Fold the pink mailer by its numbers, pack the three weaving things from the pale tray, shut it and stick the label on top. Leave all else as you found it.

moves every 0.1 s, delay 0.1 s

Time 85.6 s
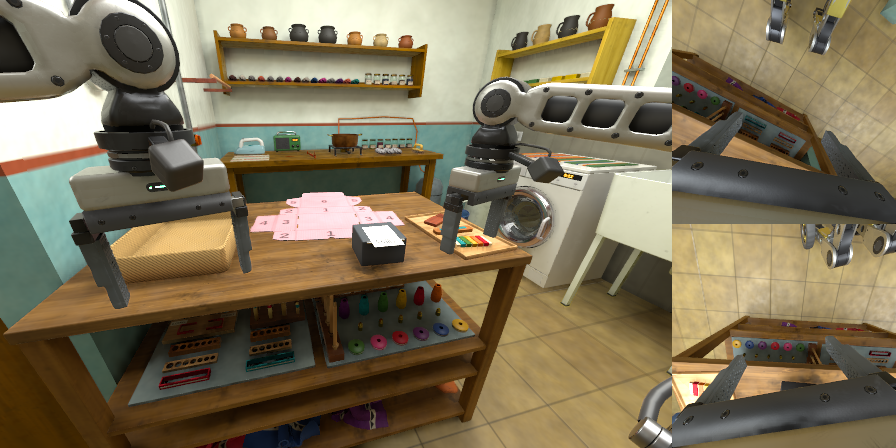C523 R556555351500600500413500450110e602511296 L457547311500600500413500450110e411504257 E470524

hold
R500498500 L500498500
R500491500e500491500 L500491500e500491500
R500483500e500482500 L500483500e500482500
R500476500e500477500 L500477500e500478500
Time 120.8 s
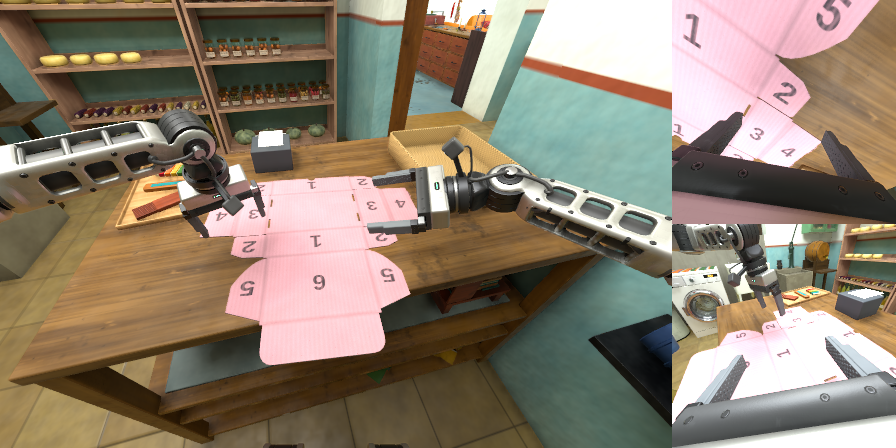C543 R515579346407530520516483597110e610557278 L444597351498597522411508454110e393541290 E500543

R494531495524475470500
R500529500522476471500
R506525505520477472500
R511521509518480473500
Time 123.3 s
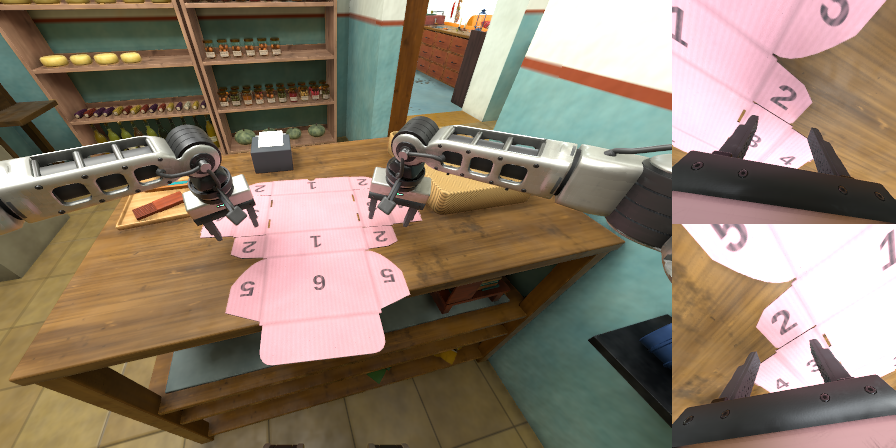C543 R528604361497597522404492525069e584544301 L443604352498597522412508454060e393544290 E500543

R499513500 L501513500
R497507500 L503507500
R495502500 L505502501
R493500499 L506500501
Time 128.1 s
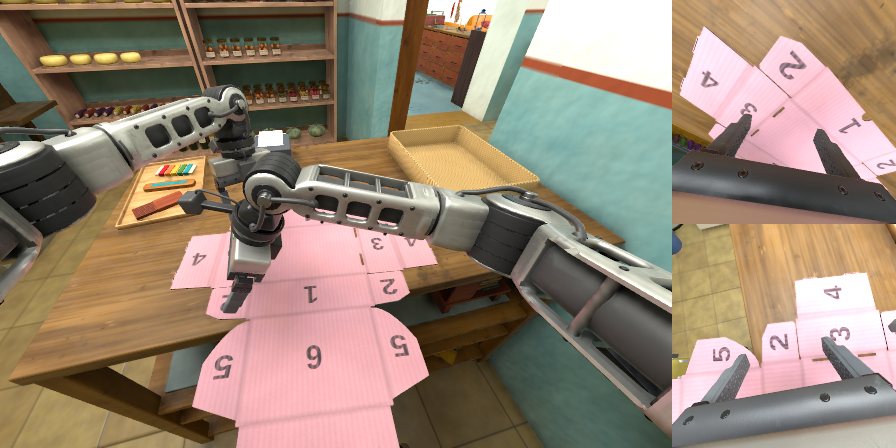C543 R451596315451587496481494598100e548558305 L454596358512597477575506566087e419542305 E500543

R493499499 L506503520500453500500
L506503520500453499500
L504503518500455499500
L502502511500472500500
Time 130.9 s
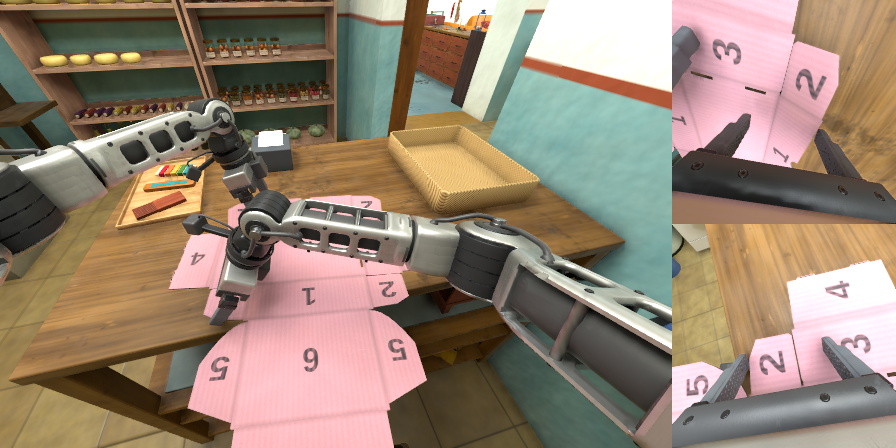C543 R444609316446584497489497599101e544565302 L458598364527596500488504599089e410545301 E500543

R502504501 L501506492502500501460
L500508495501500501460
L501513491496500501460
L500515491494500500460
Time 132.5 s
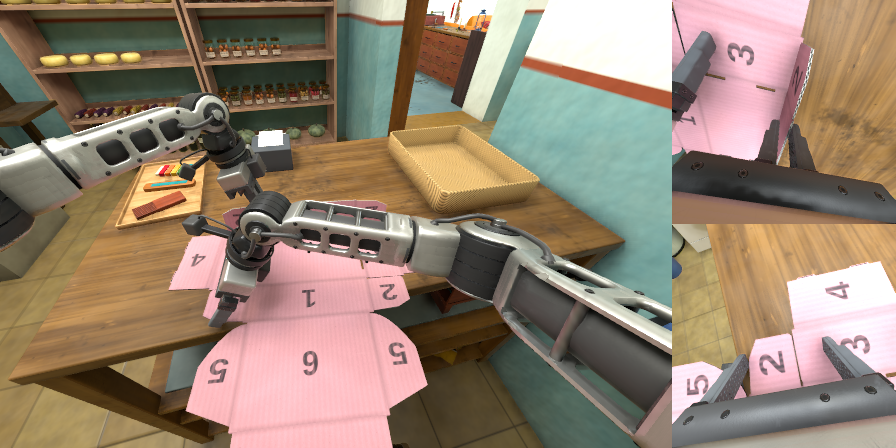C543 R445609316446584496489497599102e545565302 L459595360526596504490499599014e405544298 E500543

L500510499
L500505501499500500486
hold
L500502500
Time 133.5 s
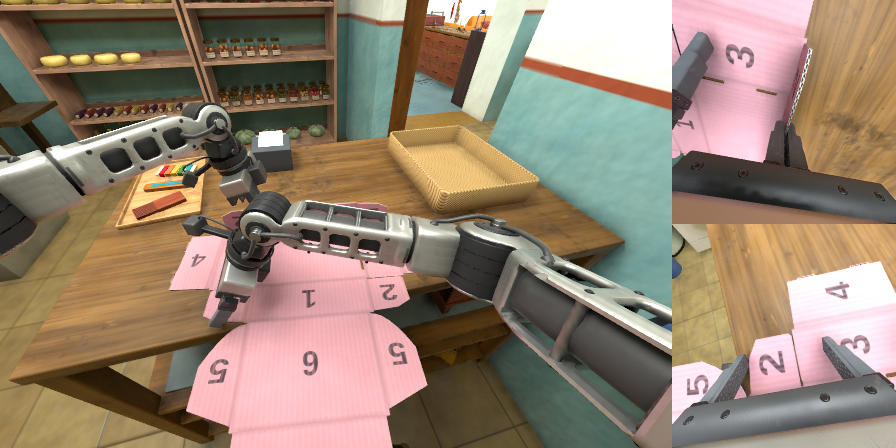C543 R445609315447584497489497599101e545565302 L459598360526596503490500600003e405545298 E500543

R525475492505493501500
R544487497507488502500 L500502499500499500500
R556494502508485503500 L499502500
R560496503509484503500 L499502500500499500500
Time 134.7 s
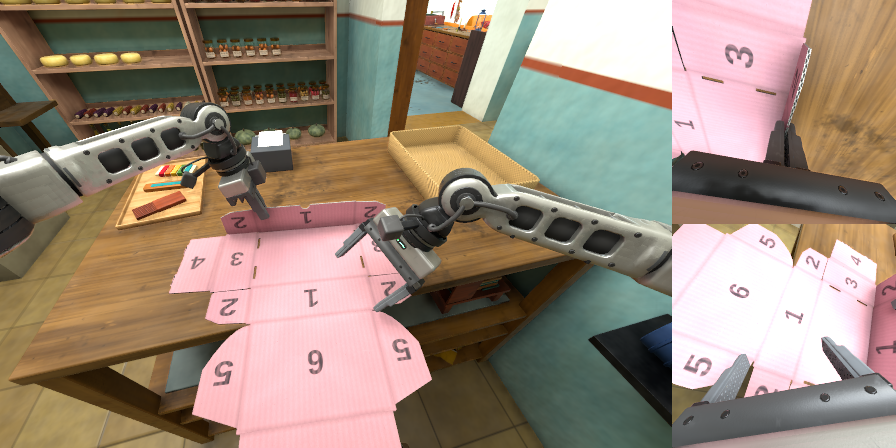C543 R510597316440580494441461571100e603558285 L458598359526596503488500599003e404545297 E500543

R516518501503494504500
R498524500500498505500
R487521501498501508500
R483513502496503511500
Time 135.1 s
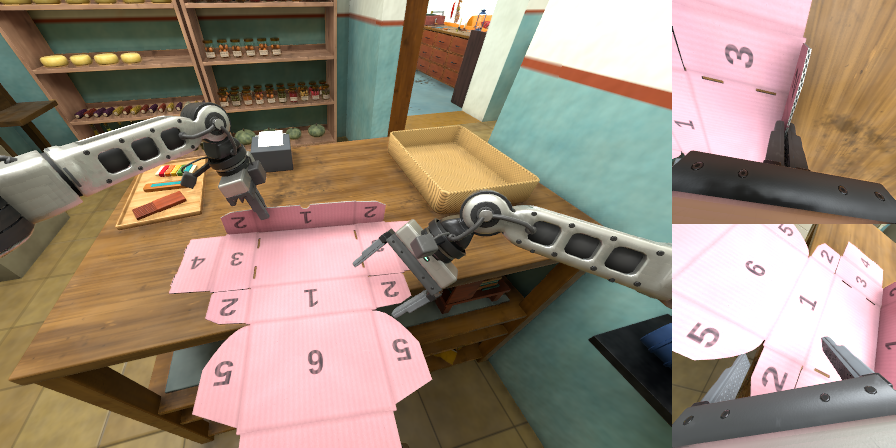C543 R515605316435575492439455565101e609561277 L458598359526596503488500599003e404545297 E500543

R483505504493505513500 L500503500500499500500
R486500507490507514500
R493496509486511512500
R496494511482514510500
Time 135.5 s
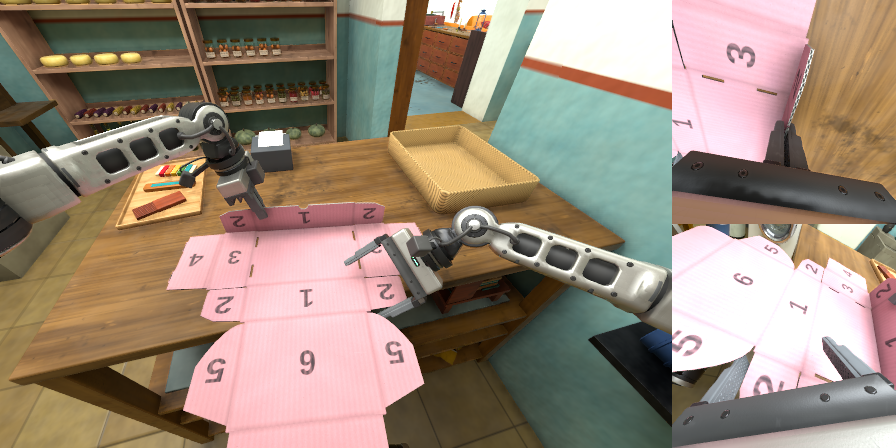C543 R510607317423563489451453574102e607567276 L457598360526597504489499599003e404545297 E500543

R500492512478516508500
R502491513476516506500
R503493511474517504500
R504495509473517502500 L505503496
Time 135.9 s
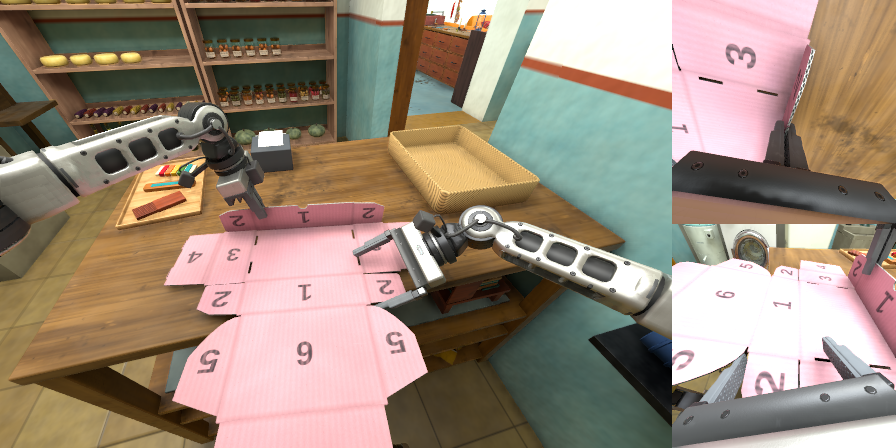C543 R511605321414550488475480595102e606569275 L457598360525597505488498599003e404545297 E500543

R504494506478513502500 L505503492
R503492502485509503500 L505503488
R502493499488508503500 L506503483
R502493498488508502500 L507503480
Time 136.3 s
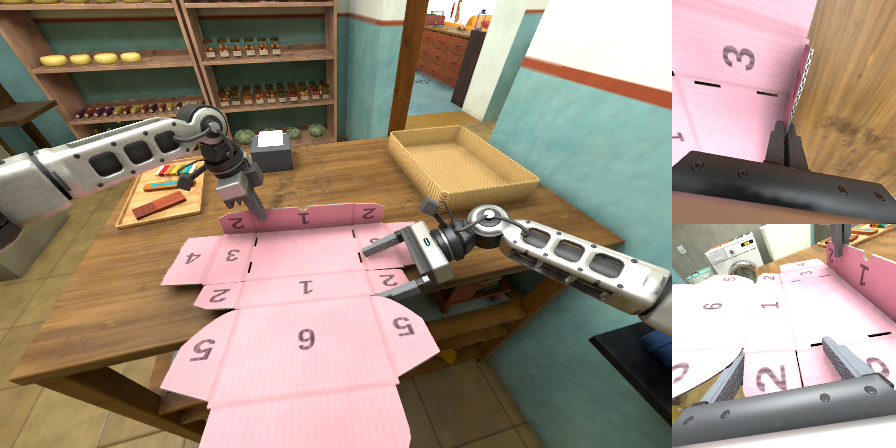C543 R514602322411544487490508599102e607568274 L457598357525597506487497599003e402545296 E500543

R502493498489507501500 L508503476
R501493499490507500500 L509503473
R501494502492506500500 L509503473
R500495506495506500500 L510502475
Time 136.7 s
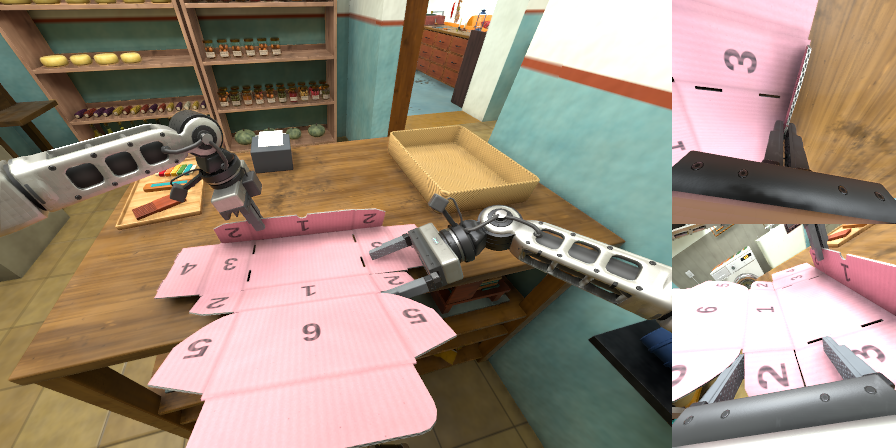C543 R516599320410541486495522597103e610567272 L458598350524597508486496599005e397546292 E500543

R499499512 L510502482
R497501516
R495505514 L509501493
R493509507
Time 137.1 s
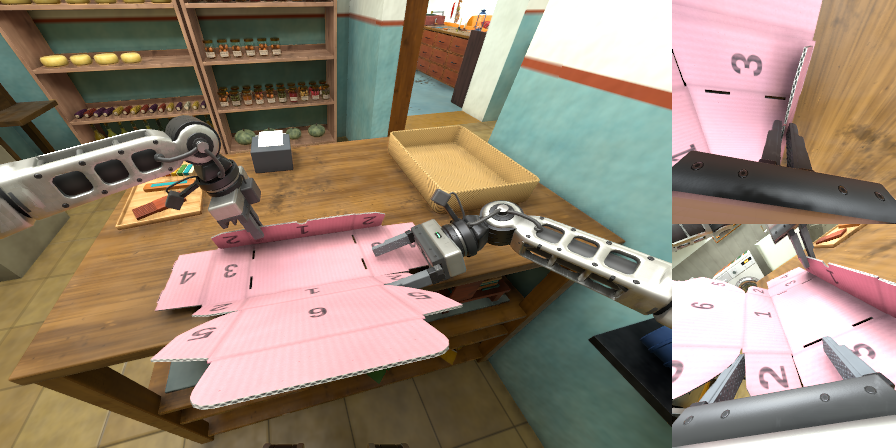C543 R518599323409540486496525597102e609567272 L458598345523597507485496599009e395546290 E500543

R488508499498505498500
R485506494497504498500
R488503496498503499500
R494501499
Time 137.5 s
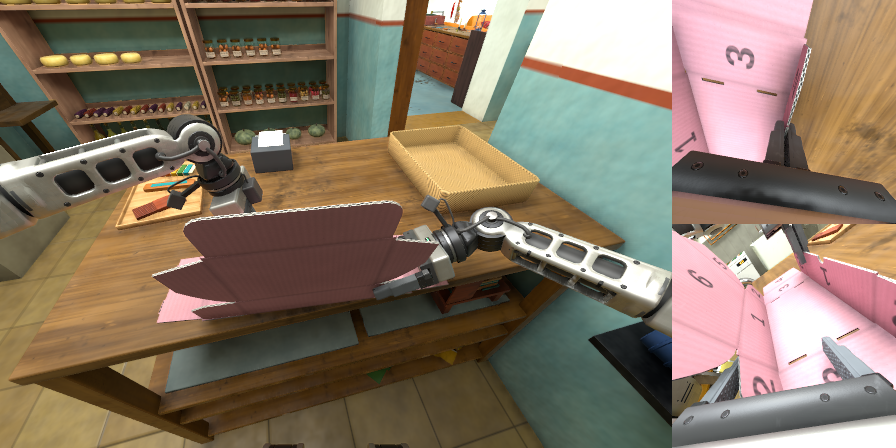C543 R513602322409540487499528596101e608568273 L459598345524597506486498599003e395546291 E500543

hold
hold
R498503505492504498495
R497506508486506498500 L503503497498501498540
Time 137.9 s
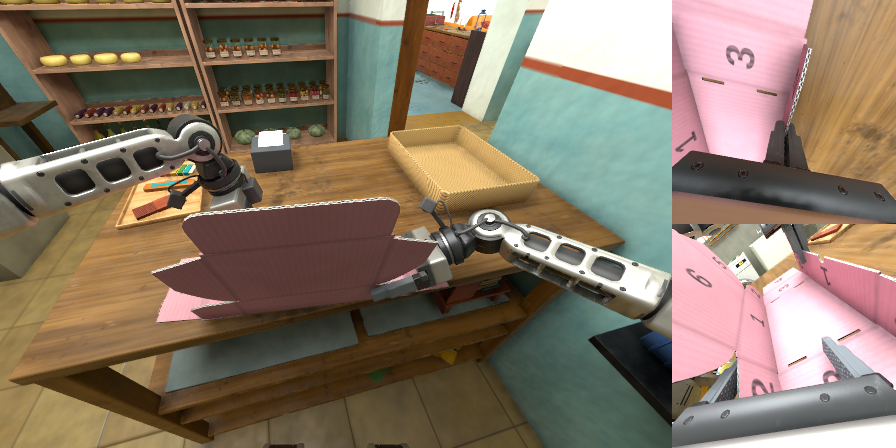C543 R513602322409540488500529596101e608568273 L459598345525597505487498599003e395546291 E500543

R497504507490505498500 L503503497498501498540
L503502498499501499540
L501500500500500499540
L501499500500500499540
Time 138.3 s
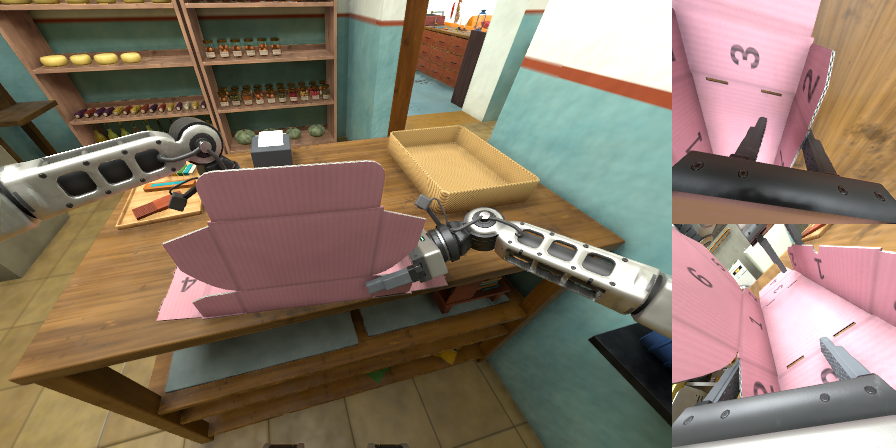C543 R512603324409540488505539592096e606569275 L460599344526597504487499599061e395546291 E500543

L500500501499500500519
L500500501
hold
hold
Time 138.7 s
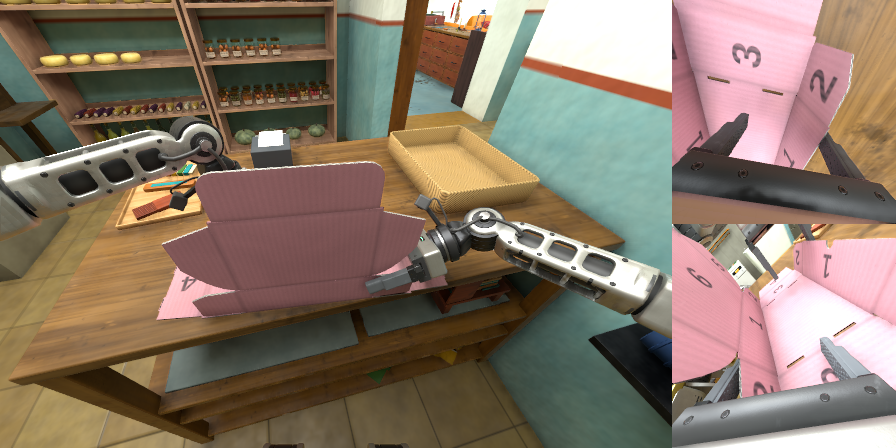C543 R512603324409540488505539592096e607568275 L460599344526597503487500599095e396546291 E500543

hold
L498497502
L492485512501500501500
L484474525503500504500
L475479537507499509500
L467492545510498514500
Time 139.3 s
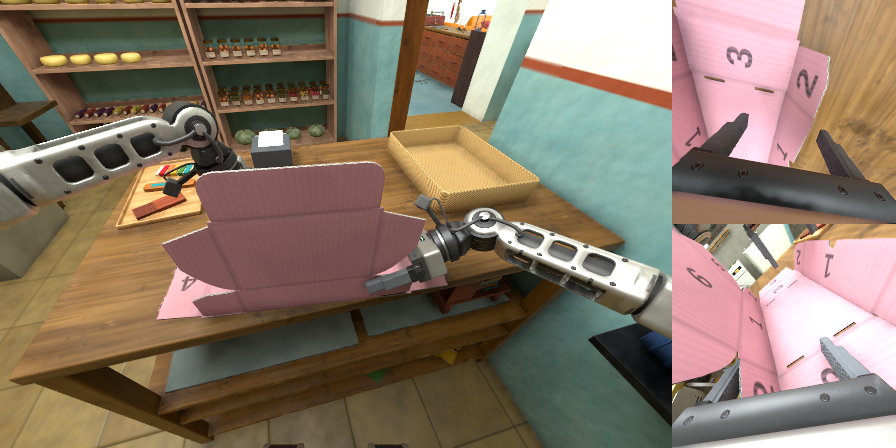C543 R512603324409540488505539592096e607569275 L457593349523597505487498599095e397543293 E500543

R500503499497500499500 L463499548512497516500
L465503545512497516500
L476518531508498511500
L488531513503499505500
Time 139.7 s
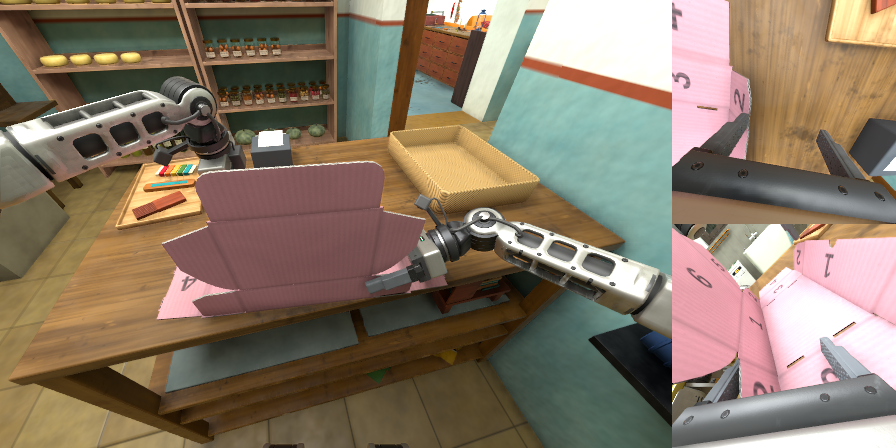C543 R512603324409540488506539592096e606569275 L442591369502598521486480597095e402540297 E500543

L497524492497500502500
L503507476493500500500e493498496
Re500497502 L506498467492500499500
L508499465491500499500
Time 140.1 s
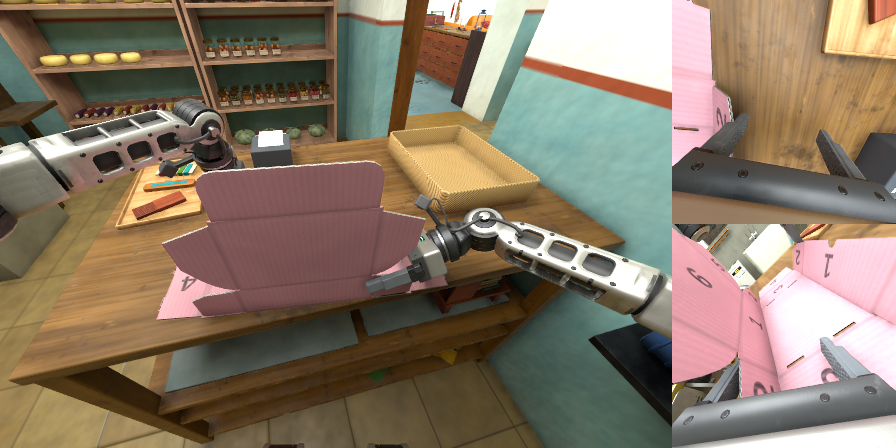C543 R512602324409540488505539592096e607568275 L439598367497598519486481597094e402542297 E500543

L512501468491500498500
L517503472491500498500
L522504476492500499500
L525504481494500499500
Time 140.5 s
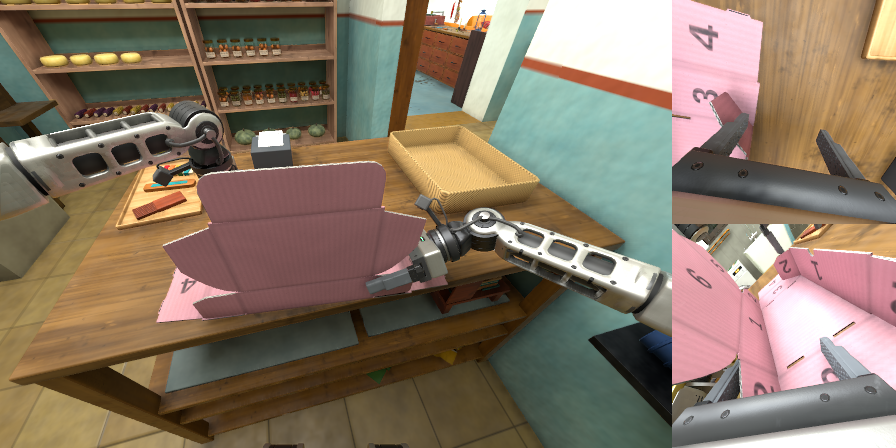C543 R512603324409540488505539592096e607568275 L443598355499600507486493599094e399541295 E500543

R500504500 L529504487
L531503492498500500460
L529502493499500500460
L523502492500499500460
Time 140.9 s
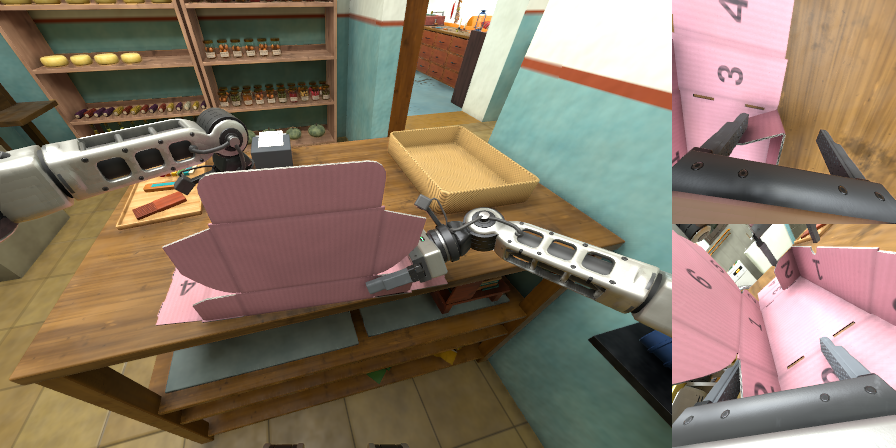C543 R512603324409540488505539592096e607568275 L454600348500600501487499599095e404543298 E500543

L513501494
L503500498500500499460
L500501500499501499460
L500502500499500500490
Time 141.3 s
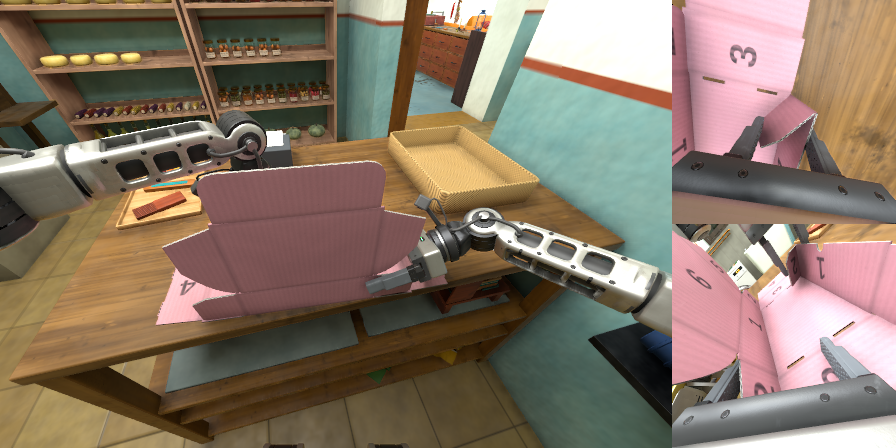C543 R512603324409540488505539592096e606568275 L462600345500600501486499599049e406543299 E500543

L500502500500500500491
L500501500500500500500
hold
L499501500500500500520
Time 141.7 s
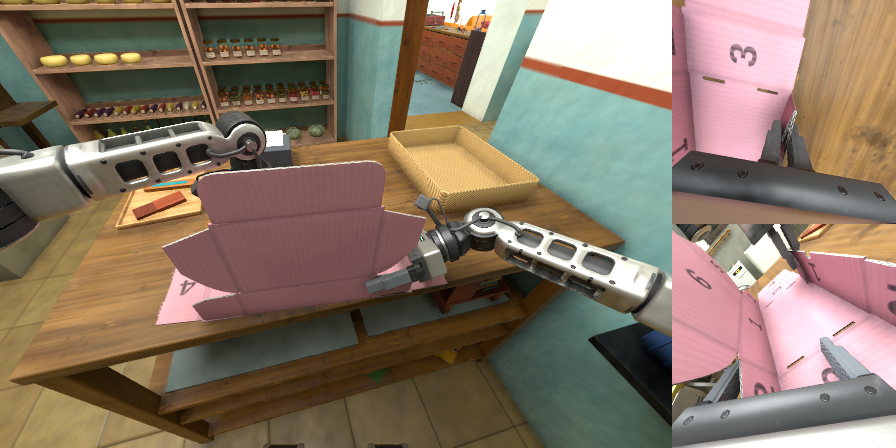C543 R512603324409540488505539592096e606568275 L462600345501600500486500599010e407543299 E500543

hold
hold
L500500501
hold
hold
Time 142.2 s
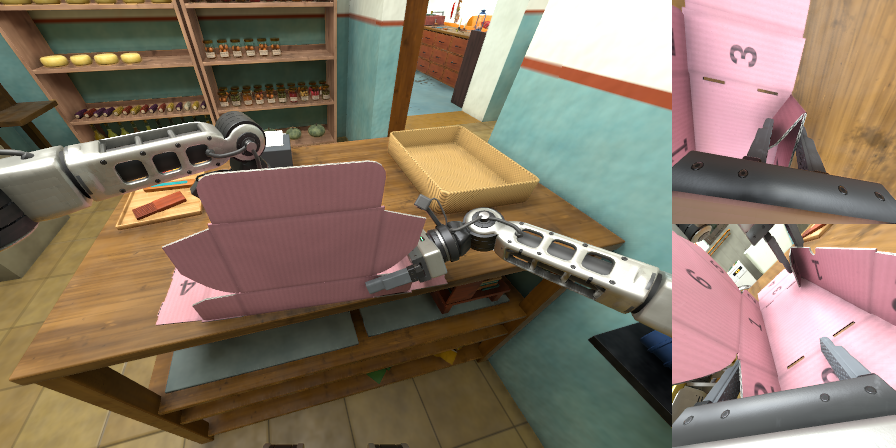C543 R512603324409540488505540592096e607568275 L462600345501600500486500599030e406543299 E500543

hold
R500504499499500499500 L500482501
R501504499500500499500 L500464500500501500490
L496458497502504498470
L490465493504510495500
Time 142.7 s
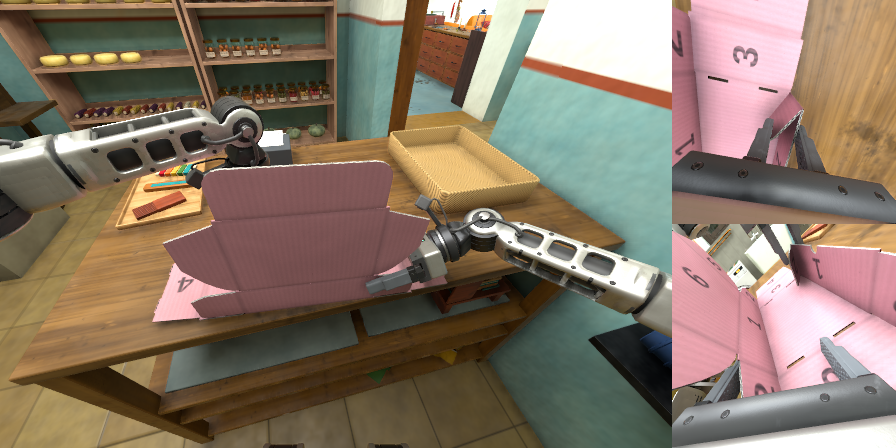C543 R512603324409539488504538592096e607568275 L462593345501600500487500599022e406540299 E500543

L477479484509523488500
L467492475514535482500
L463498471516539480500
L465499472515538481500
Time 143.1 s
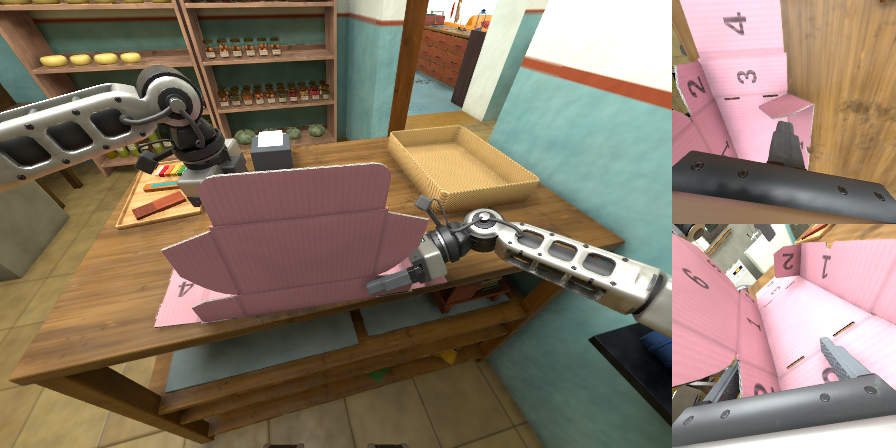C543 R512603324409540488505538592096e607568275 L453583338519598510517486597000e389539286 E500543

R500504499498500499500 L468500472514537482500
L471502471514536482500
L479507468514531482500
L489514463513523483500
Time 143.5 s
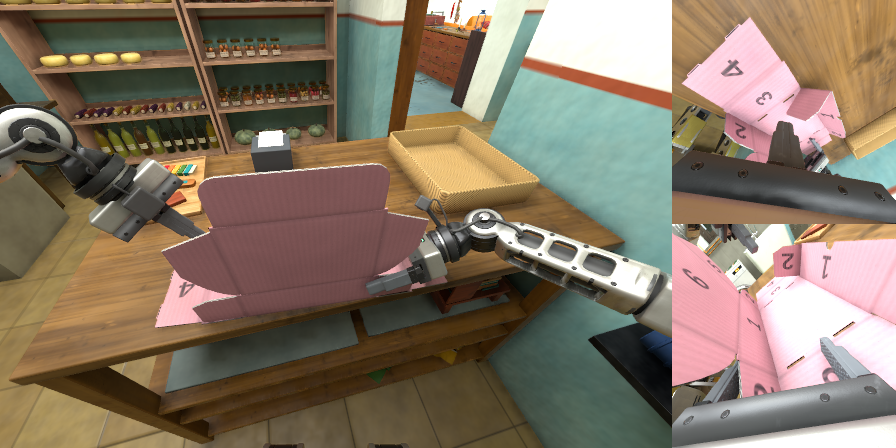C543 R512603324409540488505538592096e607568275 L441582327548587512554460574000e372541259 E500543

L497520457512517484500
L502523454511515484500
L505523455510515484500
L508522460509514486500
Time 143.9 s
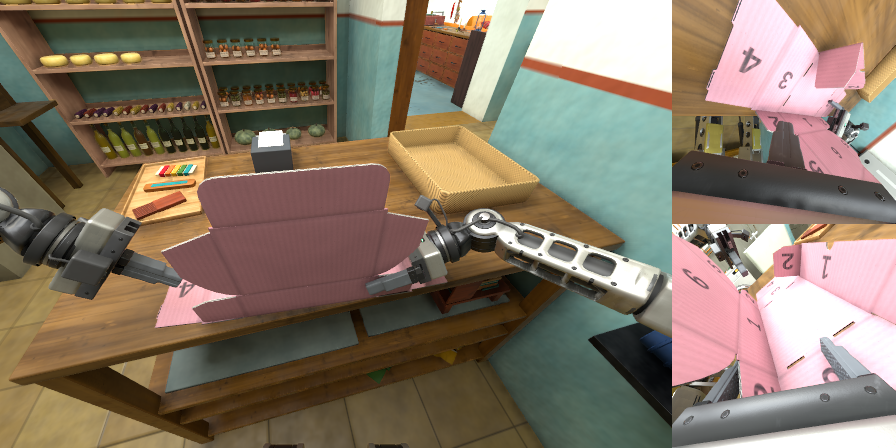C543 R512603324409540489505538593097e607568275 L437590308573567508559431542000e368537239 E500543

L514519472507511489500
L523514490
L525509507501502499500
L516505519
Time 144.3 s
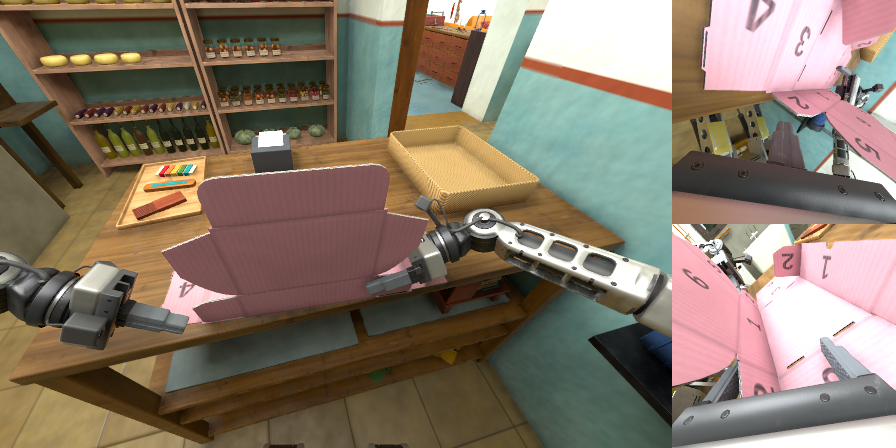C543 R512603324409540489505538593097e607568275 L443598296584554502552419527000e368536237 E500543

L506502527
L501500532499500501500
L505498533497502505500e507512532
R501504499 L513498531492505511500
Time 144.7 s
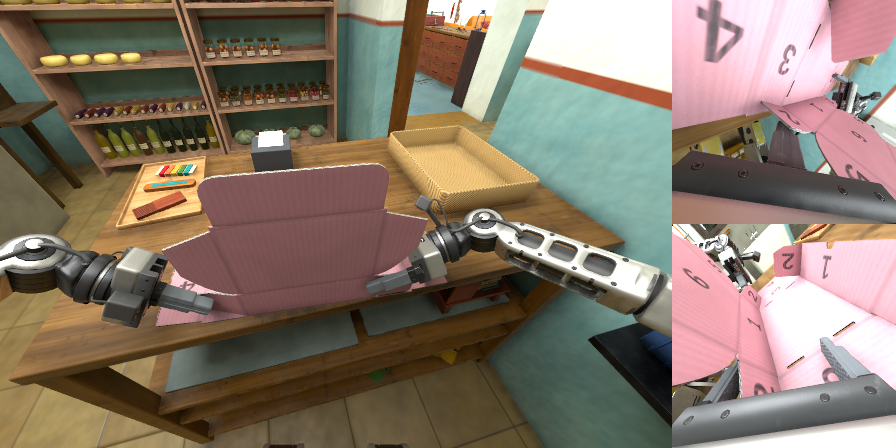C543 R512603324409540489505538593096e607568275 L447599306584555501553419526000e369543246 E500543

L521498526488507516500
L527500519486508520500
L531500510485508521500
L533500500485508522500
